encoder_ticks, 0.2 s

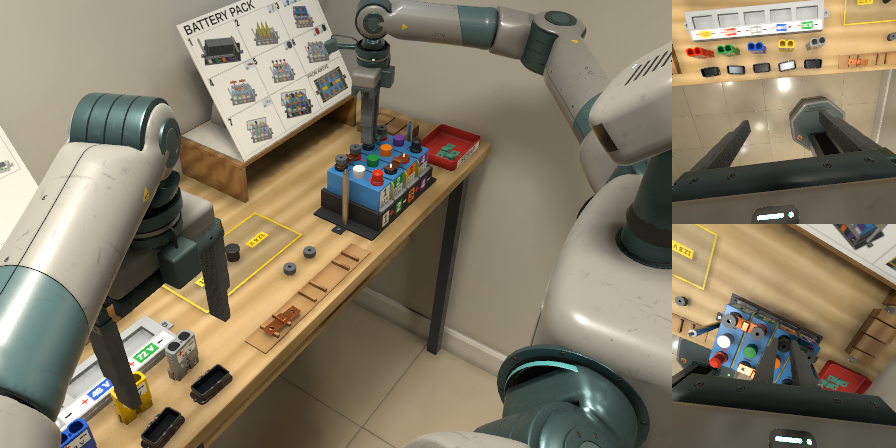R joints 103 59 -97 87 -84 94 -166, 630 -465 134, 0 0 -100, 23 -97 0, 22. L joints 124 56 -92 120 -60 102 -113, 452 287 292, 0 0 -100, 0 -100 0, 128. Torso joints 618. Base. Camera 81 565 803, 41 -67 -62, -85 -53 0
3221,2721,943,3033,1098,3121,161,22,3461,2682,998,3409,1364,3214,761,128,618,0,0,2048

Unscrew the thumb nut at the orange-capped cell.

3221,2720,942,3031,1098,3120,260,37,3461,2682,998,3409,1364,3214,761,128,618,0,0,2048
